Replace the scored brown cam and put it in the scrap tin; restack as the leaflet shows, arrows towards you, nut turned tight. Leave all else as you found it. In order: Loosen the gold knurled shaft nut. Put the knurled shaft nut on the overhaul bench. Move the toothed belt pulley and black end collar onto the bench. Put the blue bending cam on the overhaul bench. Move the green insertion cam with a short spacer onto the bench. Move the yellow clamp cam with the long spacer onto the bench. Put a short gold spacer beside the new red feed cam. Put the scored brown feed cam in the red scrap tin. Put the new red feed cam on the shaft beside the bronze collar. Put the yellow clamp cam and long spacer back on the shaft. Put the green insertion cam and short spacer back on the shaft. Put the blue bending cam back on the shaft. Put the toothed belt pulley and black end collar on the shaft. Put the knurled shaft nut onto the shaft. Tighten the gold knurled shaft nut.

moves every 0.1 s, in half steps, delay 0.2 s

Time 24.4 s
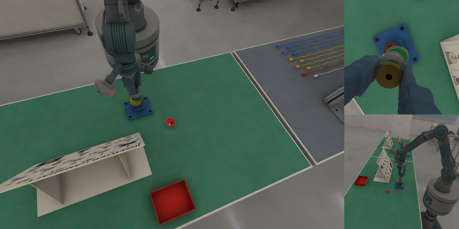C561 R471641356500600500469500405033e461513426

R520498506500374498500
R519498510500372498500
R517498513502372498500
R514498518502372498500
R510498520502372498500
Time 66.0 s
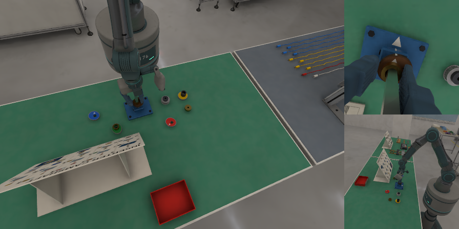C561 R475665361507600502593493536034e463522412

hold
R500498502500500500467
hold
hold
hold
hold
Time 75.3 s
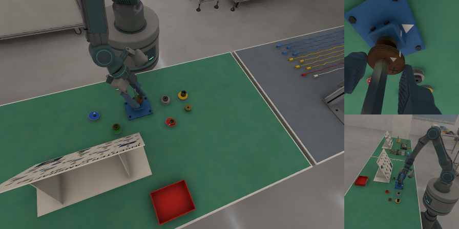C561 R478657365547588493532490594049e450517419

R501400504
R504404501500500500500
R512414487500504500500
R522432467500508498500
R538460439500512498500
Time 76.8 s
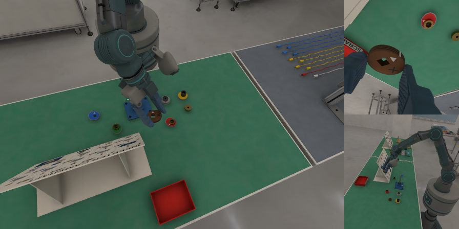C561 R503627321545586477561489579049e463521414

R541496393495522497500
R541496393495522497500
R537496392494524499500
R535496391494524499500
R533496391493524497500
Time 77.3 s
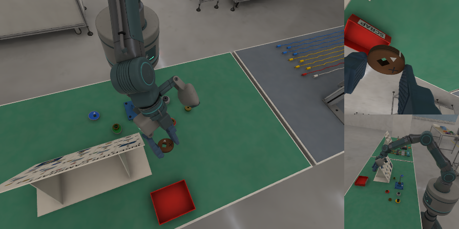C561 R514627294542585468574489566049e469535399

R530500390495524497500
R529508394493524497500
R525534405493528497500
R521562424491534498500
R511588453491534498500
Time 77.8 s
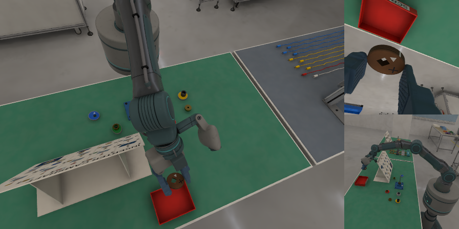C561 R521628267535584458586489550049e476559384

R504600479492532500500
R497604496494532499500
R496600501494530499500
R496580503496522499500
R496552503498514500500
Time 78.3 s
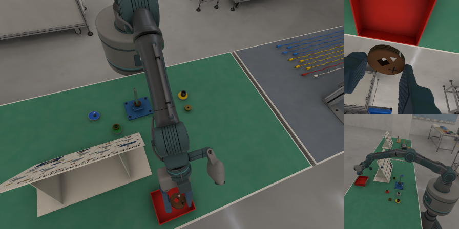C561 R523652257522581446596489524049e482573380

R497522505498508500500
hold
R499498504
hold
hold
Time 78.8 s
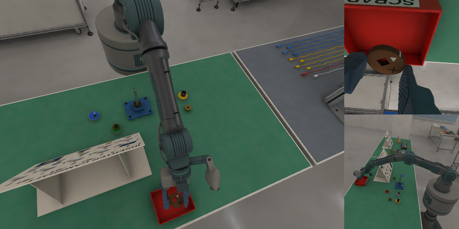C561 R523662257518580443598489515049e484576379

hold
hold
R499494504
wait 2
R499496504
hold
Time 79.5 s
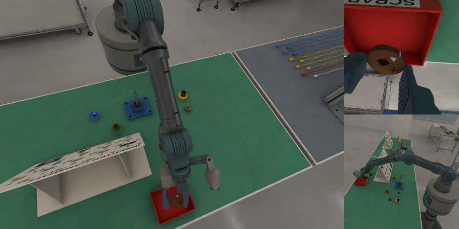C561 R522662257518580443598489515049e484576379

hold
R499514504
R499534504
R499556504
R500558502
R501546504
R501524504
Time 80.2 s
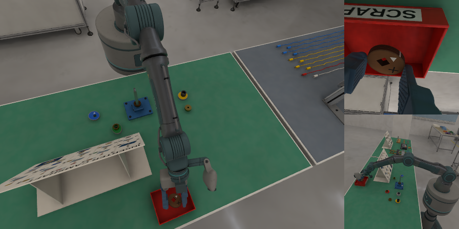C561 R522672257517580443598489515049e484582378

R499504504
R499500504500500500510
hold
hold
hold
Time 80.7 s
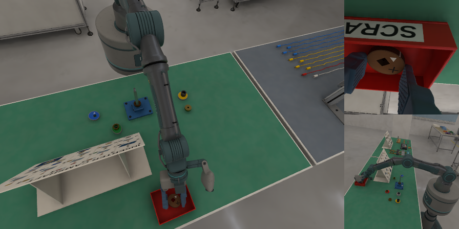C561 R522675257517580443598490515050e484585377

hold
hold
R503486505
R507474505
R507450505
R502434508
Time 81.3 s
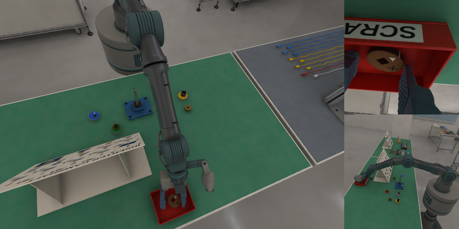C561 R523674257518580443598489515059e484584378

R498422529
R496426558502496502500
R496444591504480501500
R494470611506466501500
R491490622506460501500
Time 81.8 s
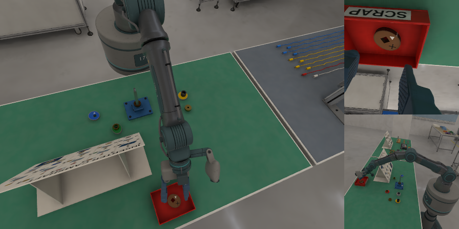C561 R523658267520581444597490520059e483563384

R491496624507464503500
R491498626507466503500
R491498626507466503500
R489500627506466501500
R490500629506468501500
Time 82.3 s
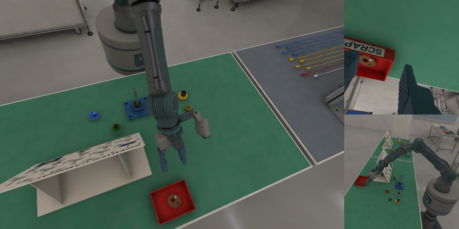C561 R521657297534583456587490548059e478541396

R492500628505468503500
R492500628505466503500
R492506628507458503500
R491516624507452505500
R492538612507452505500
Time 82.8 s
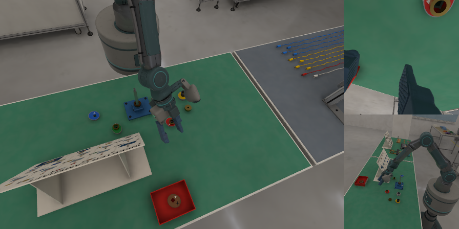C561 R519657328543585470570490571059e474529406

R493556595505456505500
R496560562505466503500
R499550533503476504500
R499528513502486502500
hold
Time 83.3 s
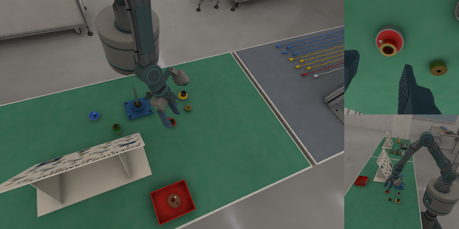C561 R518669347547588487543490590059e474531404

hold
hold
hold
hold
hold
R502498502
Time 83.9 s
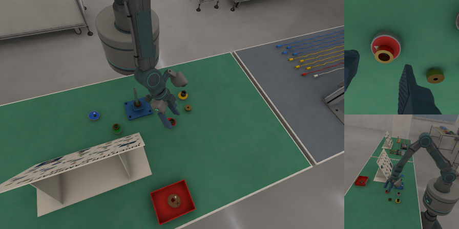C561 R518670348547588489541489591059e474533402

hold
R502500502
R500498502
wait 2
R498520502
R496540501500498500500
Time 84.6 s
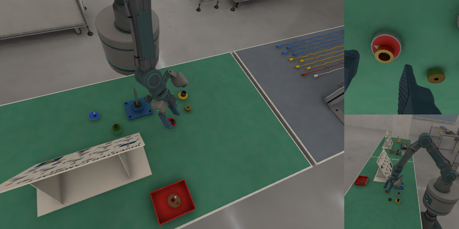C561 R518671347547588489541489591059e474533402

R495542497
R496522493498498500492
R497508496498500500500
R498502500500500500460
R500498502500500500460
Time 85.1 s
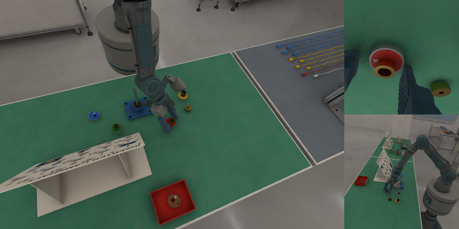C561 R517678346547588490540490591059e474538398

R500498502500500500460
R500498502500500500490
R500494502500500500490
R500480502500500500490
R500458502498502500500
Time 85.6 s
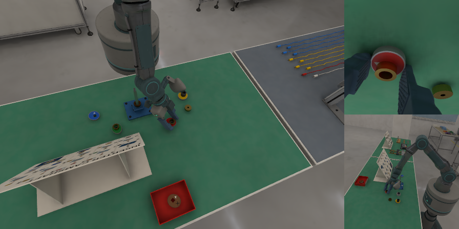C561 R517678346547588490540489591044e474538397

R498426502498510500500
R500398502500522500500
R500382502500530500500
R500378500500534500500
R498380498500538500500
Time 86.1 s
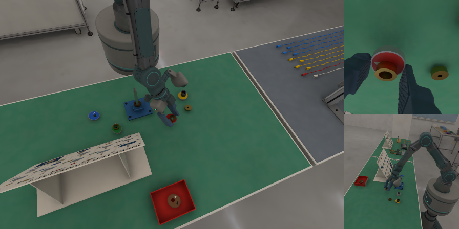C561 R517662346546588485549489587044e472525410

R498380498500538500500
R498380498500538502500
R494380499500540502500
R474392503498548500500
R449410509498556500500
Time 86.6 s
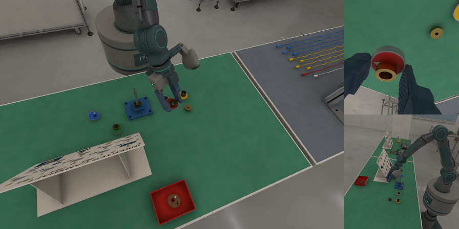C561 R516633345538588471574490566044e468511433

R420442517500564500500
R398470521500568500500
R384490524500570500500
R382498524500570502500
R397508523500568502500
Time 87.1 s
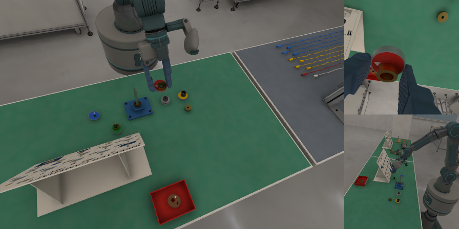C561 R499617349520588456597489521044e461504451

R418518519498568502500
R440532515498566502500
R453544512500566502500
R467554509500568502500
R479560508500568502500
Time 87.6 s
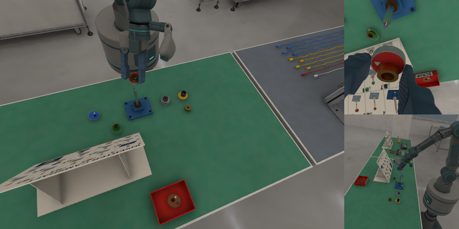C561 R478621353493588452593489465044e461504452

R491552506500556502500
R495538505500540500500
R497518507498522500500
R499504506498510500500
hold
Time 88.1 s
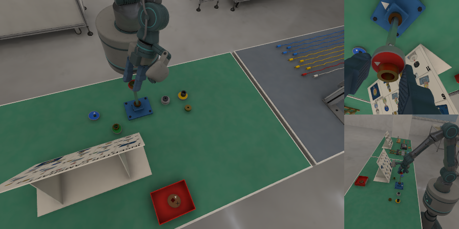C561 R474634354472588462567489426044e468508439

hold
hold
R498504502502500500500
R497512505
R499522504
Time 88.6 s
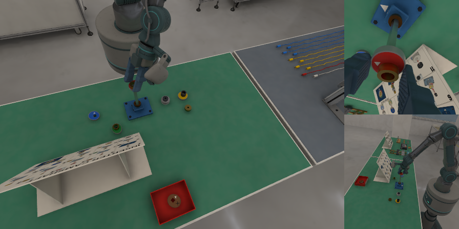C561 R474635354471588462565490425044e468509439

R499528504
R501532504
R501534504
R501542504
R499554504
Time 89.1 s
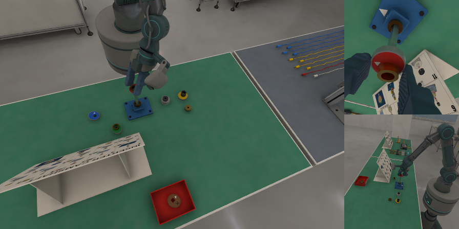C561 R474642354471588462565490425044e471511433

R499566504
R499572504
R499570504
R499562504
R499544504
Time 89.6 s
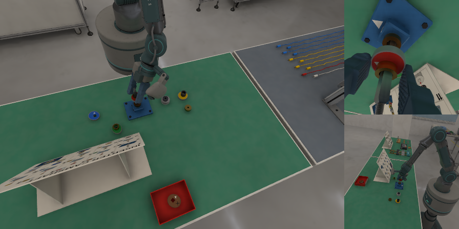C561 R474659354470588462565490425044e476519421

R499524504
R499508504
hold
hold
R499498504500500500511
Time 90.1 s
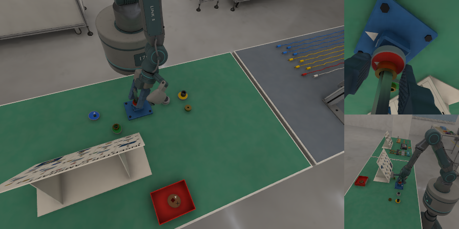C561 R474666354471588462565490425044e478523415

hold
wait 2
R499496504
R500486502
R504470499500500500509
R504442499
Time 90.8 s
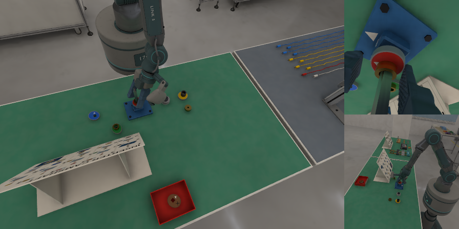C561 R474666354471588462565489425055e478522416

R502422500
R500410500
R500410502
R500410500
R502410502500498500500
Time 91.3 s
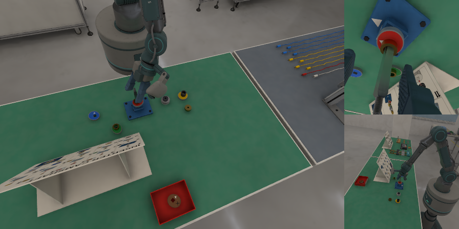C561 R475649354471588462565489425064e472513429

R514420507502494500500
R530436516505486497500
R557468529509474494500
R579498539511464492500
R587524543514456489500
